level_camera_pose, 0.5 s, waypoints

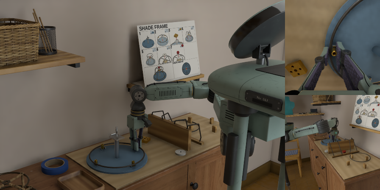R -22 718 1554, -2 100 -2, -75 -2 -66, 16. Camera 761, 0 29 96, 100 -1 0
R495680639498600498425498434016

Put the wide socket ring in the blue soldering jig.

R495680639498600498425498434028
